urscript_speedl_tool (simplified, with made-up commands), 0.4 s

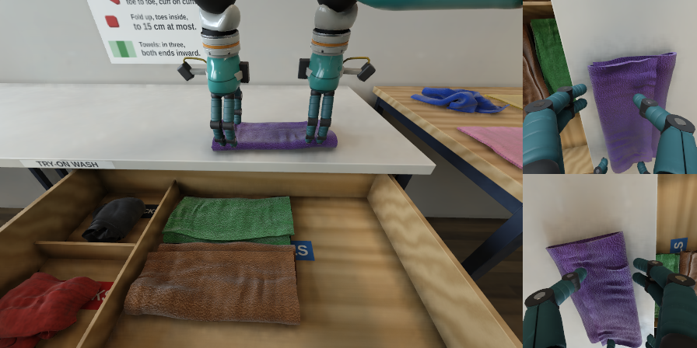R 115 193 428, 2 99 14, -14 14 -98, 66, tips 0 -42 146, 12 41 146, -12 41 146. L -61 194 418, 2 99 15, 15 -15 98, 66, tips 0 42 145, 12 -40 147, -12 -41 146. Base. Head 0 37. Camera 1061, 0 60 80, 100 0 0

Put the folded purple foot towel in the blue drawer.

right: speedl(in_tool([0.001, 0.001, 0.022, 0.00, 0.00, 0.00]), a=5)
right: rq_move(122)
right: set_thumb([0.000, 0.000, 0.000])
right: set_index([0.000, 0.000, 0.000])
right: set_middle([0.000, 0.000, 0.000])
left: speedl(in_tool([0.000, -0.001, 0.019, 0.00, 0.00, 0.00]), a=5)
left: rq_move(122)
left: set_thumb([0.000, 0.000, 0.000])
left: set_index([0.000, 0.000, 0.000])
left: set_middle([0.000, 0.000, 0.000])
set_base([0.000, 0.000, 0.000])
set_head([0.00, 0.00])
